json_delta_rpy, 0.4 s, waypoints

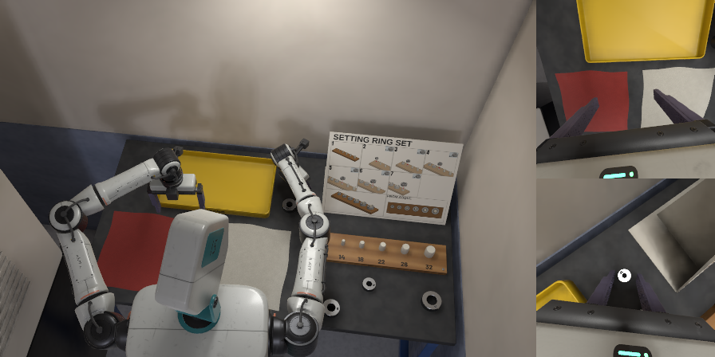R 692 -261 18, 21 -27 -94, -78 -63 1, 50. L 497 127 170, 0 0 -100, 0 -100 0, 128. Base. Camera -393 -199 1739, 54 3 -84, 3 -100 -2

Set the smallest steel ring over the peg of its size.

{"right": {"position": {"x": 1.1, "y": -0.2, "z": 1.0}, "rotation": {"roll": 0.0, "pitch": -0.1, "yaw": 0.0}, "grip": 0.08}, "left": {"position": {"x": 0.0, "y": 0.1, "z": 0.0}}}
